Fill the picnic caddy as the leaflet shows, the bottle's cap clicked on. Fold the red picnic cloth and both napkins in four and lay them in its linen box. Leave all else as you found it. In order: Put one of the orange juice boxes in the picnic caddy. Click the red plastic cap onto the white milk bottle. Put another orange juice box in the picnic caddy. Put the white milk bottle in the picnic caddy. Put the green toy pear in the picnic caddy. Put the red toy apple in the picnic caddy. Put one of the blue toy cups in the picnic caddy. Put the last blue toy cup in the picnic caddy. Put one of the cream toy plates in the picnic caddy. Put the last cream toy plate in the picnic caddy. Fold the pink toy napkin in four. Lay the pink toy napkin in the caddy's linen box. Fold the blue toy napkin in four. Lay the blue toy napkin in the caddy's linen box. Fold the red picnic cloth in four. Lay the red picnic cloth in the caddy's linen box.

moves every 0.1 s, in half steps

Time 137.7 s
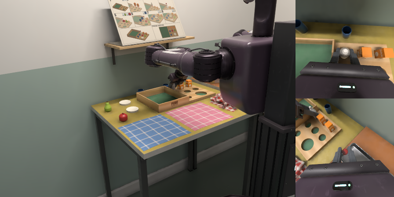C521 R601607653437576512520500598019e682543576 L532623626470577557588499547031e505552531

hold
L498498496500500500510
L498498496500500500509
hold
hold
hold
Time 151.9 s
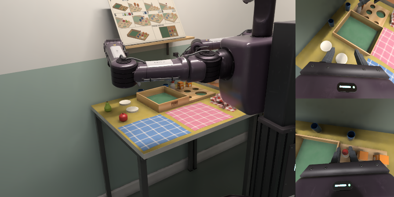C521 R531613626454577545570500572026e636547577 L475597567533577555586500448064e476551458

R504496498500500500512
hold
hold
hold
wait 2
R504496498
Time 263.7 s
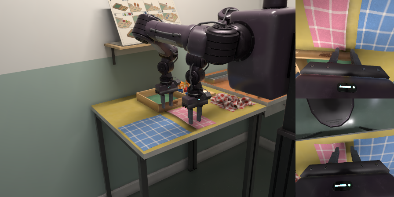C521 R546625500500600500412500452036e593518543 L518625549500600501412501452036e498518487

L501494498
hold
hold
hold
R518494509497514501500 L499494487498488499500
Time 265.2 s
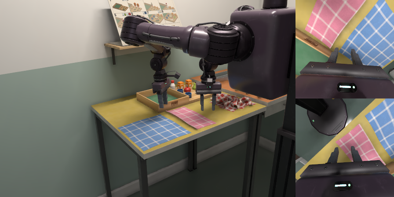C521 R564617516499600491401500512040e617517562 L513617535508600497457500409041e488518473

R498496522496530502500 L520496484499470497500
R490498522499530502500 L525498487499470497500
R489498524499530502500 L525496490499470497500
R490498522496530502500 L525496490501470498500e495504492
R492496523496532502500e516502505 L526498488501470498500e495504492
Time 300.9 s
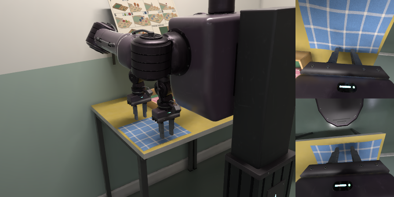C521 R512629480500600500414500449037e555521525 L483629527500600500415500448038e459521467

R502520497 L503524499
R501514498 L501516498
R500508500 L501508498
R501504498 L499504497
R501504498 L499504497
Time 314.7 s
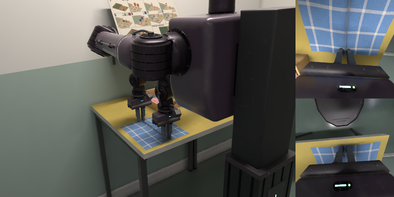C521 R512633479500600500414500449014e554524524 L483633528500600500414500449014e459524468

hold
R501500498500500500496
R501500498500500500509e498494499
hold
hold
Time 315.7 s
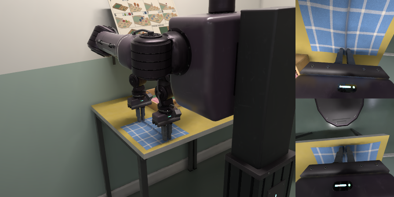C521 R512633479500600500414500449005e554523524 L483633528500600500414500449011e459524468

R500502500
R500500500500500500495
hold
L502502497500500500495
hold
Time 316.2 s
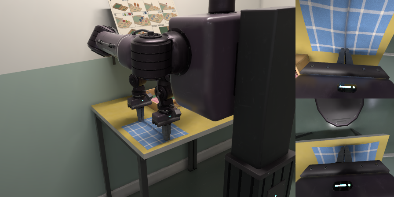C521 R512633479500600500414500449002e554523524 L483633528500600500414500449003e459524468

hold
hold
hold
hold
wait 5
R501490498 L501490498
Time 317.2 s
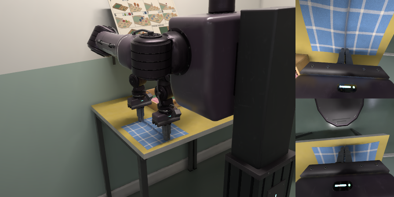C521 R512633479500600500414500449002e554523524 L483633527500600500414500449002e459524468

R502478497 L501478498
R502468497 L501466498
R503462499 L502460497
R501460498 L501458498
R501460498 L501460498
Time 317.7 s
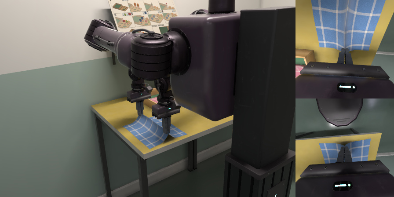C521 R512623479500600500414500449002e556518525 L483623528500600500414500449002e458519466

R501460498 L501460498e504474498
R501460498 L501460498
R503462499 L501460498
R501462498 L499460497
R498462496 L498462496
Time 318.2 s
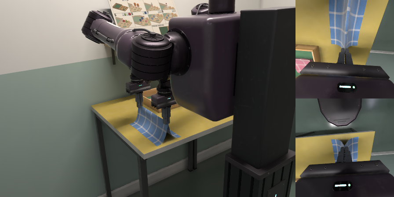C521 R512614479500600500414500449002e559512525 L483613527500600500414500449002e457512464

R493464493 L494464494
R491466492e498478492 L491466492
R488468492 L489468491
R483476486 L484476488
R477486483 L476482485
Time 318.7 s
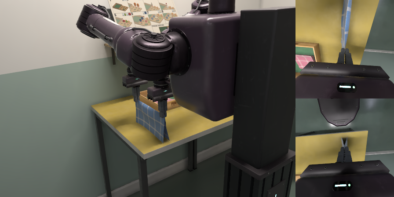C521 R509605477500600500414500449002e558506523 L480605526500600500414500449002e454507461

R473488483 L471488482
R471488482 L472490480
R477494483 L477492483
R483498486 L483496486
R491498492 L491498492
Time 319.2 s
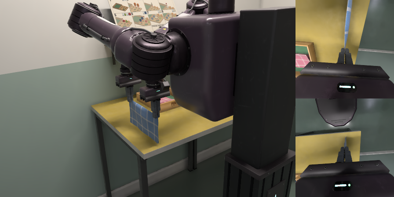C521 R501603473500600500414500449002e552506519 L472603521501600500414501449002e450505455

hold
L503500499
hold
hold
hold
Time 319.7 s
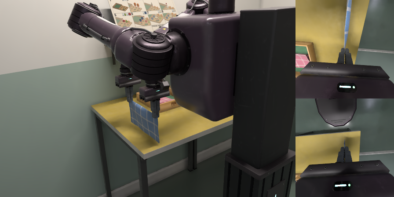C521 R501603473500600500414500449002e552506519 L472603521500600500414500449002e449505455

hold
hold
hold
hold
hold
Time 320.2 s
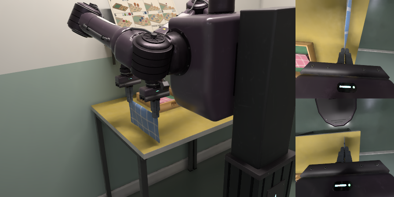C521 R501603473500600500414500449002e552506519 L472603521500600500414500449002e449505455

R511508505 L511506505
R522516510 L522514510
R527516513 L527516513
R528516516 L526516514
R526518514 L526518514
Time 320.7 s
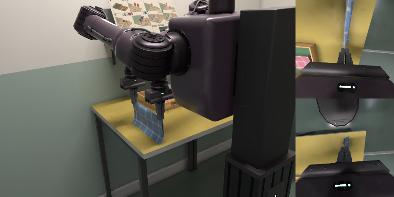C521 R507607476500600500414500449002e555508522 L478607524500600500414500449002e452508459

R527520513 L527518513
R529520514 L527518513
R529520514 L529520514
R528520516 L528520516
R526518514e519504512 L529518514
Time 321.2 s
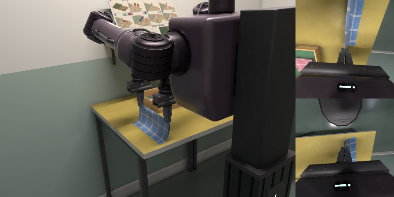C521 R514613481500600500414500449002e561511526 L485613529500600500414500449002e458512465

R526520512e519504512 L527520513
R526522512e519508512 L525522513502500501500
R525522513 L524522511
R525522513 L523520512
R526522512 L523522512
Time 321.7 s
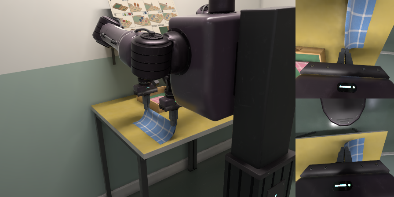C521 R520619484500600500414500449002e566513529 L491619532500600500414500449002e464517470

R526522512 L526522512
R525522513 L526522512
R526522512 L523522512
R521520511 L521520511
R520518510 L521518508
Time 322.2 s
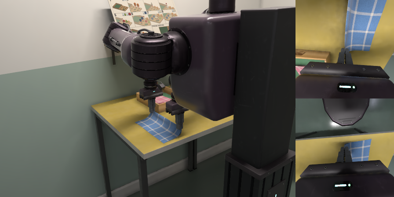C521 R527626489500600500414500449002e571516532 L499626537500600500414500449002e472523474

R518518509 L521516508
R521518508 L519516507
R520516510 L518516509
R518516509 L518516509
R516514508 L519514507
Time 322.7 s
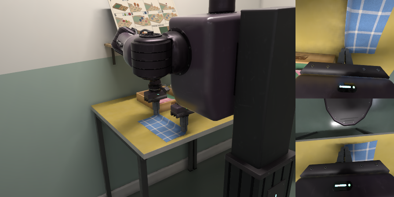C521 R533631492500600500414500449002e575519534 L504631540500600500414500449002e478527477

R516510505 L516510505
R511506502 L509504501
hold
hold
hold
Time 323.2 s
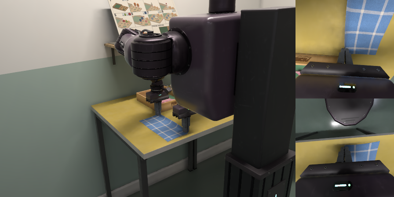C521 R534632493500600500414500449002e577520534 L506632541500600500414500449002e481529477

hold
L499500497
R497498498 L496500495
hold
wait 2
R499500497500500500511 L499500497500500500511
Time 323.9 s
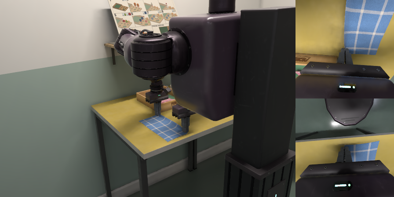C521 R534632493500600500414500449002e577520534 L505632541500600500414500449002e481529477

hold
hold
hold
hold
hold
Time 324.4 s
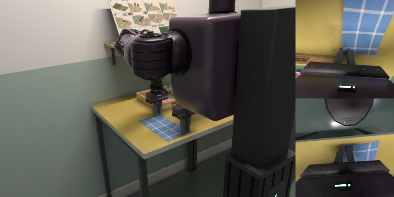C521 R534632493500600500414500449013e577520534 L505632541500600500414500449013e481529477

R499498497500500500512 L499498497500500500512
hold
R501498498
R506498502 L506496499
R511496505 L512494503
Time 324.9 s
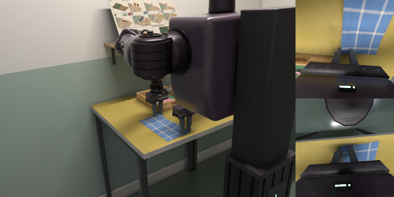C521 R534632493500600499414500449025e578520535 L505632541500600500414500449025e482529477

R515496507 L515494507
R515496507 L515496507
R515496507 L514496504e519516503
R513494506 L514494504e519518500
R510486504e510482499 L508486503
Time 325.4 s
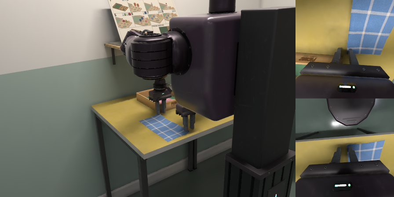C521 R538631495500600499414500449025e583518535 L509631543500600500414500449025e486531478

R506474502e511476498 L504474500
R504468500 L504468498
R504470498 L504470498
R501480498 L501478498
R501494498
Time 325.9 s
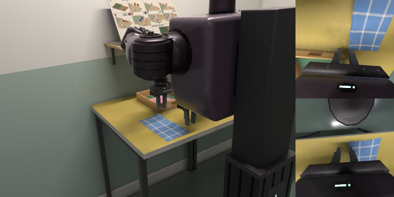C521 R540624496500600500414500449025e586513535 L511624544500600500414500449025e486528478

hold
hold
R500490500498510499503 L485490479498488499503
R502480501498522499506 L471480463497476498506
R501476503497526498500 L465476459498474496500
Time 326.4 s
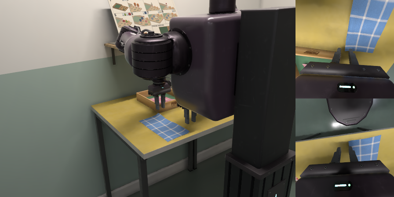C521 R540622497500600498410500456025e588512535 L508622541501600499419500441025e480526477

R501478503497526498509 L466476457498474496509
R502478504497526498500 L468476458497472498500
R500478504496524500500 L471478460495472497500e452486479
R496486507496526500500 L476486463498474496500e459488479
R491496511498526499503 L481496467498474496503
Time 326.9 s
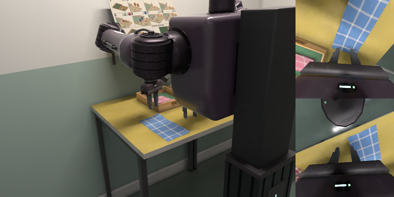C521 R540617499501600494402499480034e594511535 L500617530504600497437501422034e464522470

R490500512498526499500 L484500466497474498500
R490498512497528501500 L484498469498474499500
R491498511497528501500e504502500 L486500470499472497500
R491498511497526501504 L487500468498472496503
R490500512497526501500 L485498467499474497500e475500479
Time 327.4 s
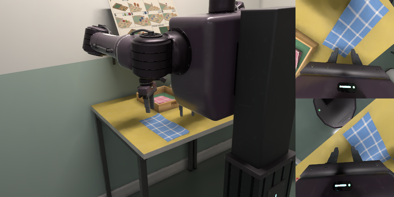C521 R537617502499600492400499503041e596512536 L496617523507600497457501410040e454524464

R490500512498526499500 L484498469499474497500
R490498512498526499500 L486498470499474497500
R488498511497528501500 L487500468497474498500
R484500511497530501500 L496500473499472497500
R478500512497530501500 L507500481500470496503
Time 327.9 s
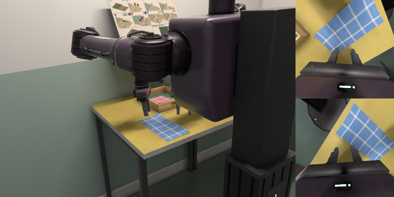C521 R534617506497599490404500529041e598514536 L492617515510599498482500402040e446525457

R475500513498532503500e494504501 L512500481499468497500
R475500513498532503500 L514500483499468497500
R478500512499532502500 L514500483501468498500
R478500512499532502500 L512502481501468498500
R475500513498530503500 L512500481500470496500
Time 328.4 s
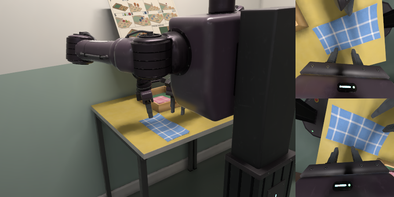C521 R527617510491599490420499560041e597516536 L496617510513599503516501401043e442528453

R475502513496530502500 L512500481500470496500
R475500513497532501500 L512500484500468496500
R475500513499532502500 L512500484501468498500
R478500512498532503500 L512500481501470498500
R480500513498530503500 L511500483499472497500
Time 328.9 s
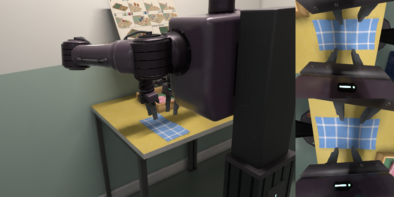C521 R520618514487599490439500579041e595520537 L499618506514599507542501409043e439532449

R488500507499518502500 L506500490499482497500
hold
hold
R501498498
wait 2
L502498497
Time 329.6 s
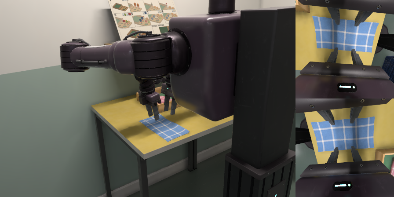C521 R518618516485598491448500585041e595521537 L500618504515598509552500414043e439533448

R501498498
hold
hold
R501522498e490506501 L504522498
R501546498 L504546498
R501554498 L502556497e505526503
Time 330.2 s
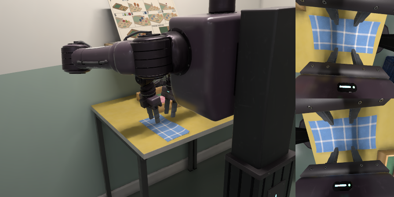C521 R518623516485598491448500585041e594522537 L500623504515599509551500414043e439536449

R501552498 L500552496502498501500e505520503
R502536497 L501534498
R501518498 L501518498
R502508497 L501508498
R501504498 L501504498
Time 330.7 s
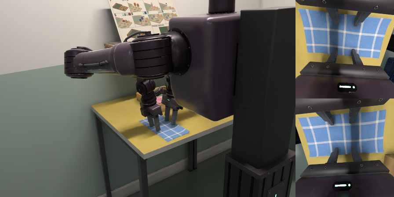C521 R518632516485598491448500585041e592527537 L500632504514599509552500415043e440539449

R500502500 L501502498
R500502500 L501502498
L499502497500500500497
hold
hold
